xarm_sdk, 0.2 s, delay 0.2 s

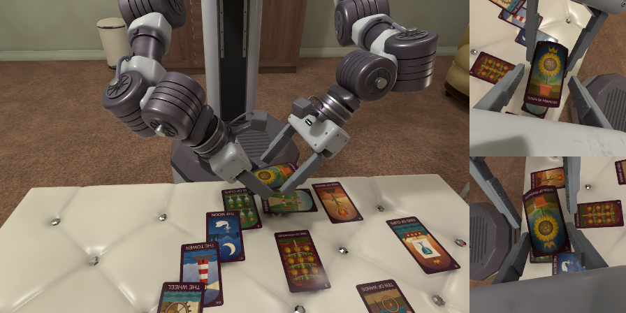R 567 -24 85, -11 61 -79, 99 17 0, 66. L 561 9 96, 10 -60 -79, -99 -17 0, 84. Camera 941 -122 440, -78 10 -61, 13 99 1
right.set_servo_cartesian([567.3, -24.3, 84.7, -179.9, -38.1, 99.7])
right.set_gripper_position(539)
left.set_servo_cartesian([561.3, 8.7, 95.8, 179.9, -37.8, -80.1])
left.set_gripper_position(684)

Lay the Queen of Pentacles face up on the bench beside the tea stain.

right.set_servo_cartesian([572.6, -51.5, 85.3, -179.7, -37.6, 97.7])
right.set_gripper_position(531)
left.set_servo_cartesian([558.1, 25.3, 107.5, 180.0, -37.8, -80.1])
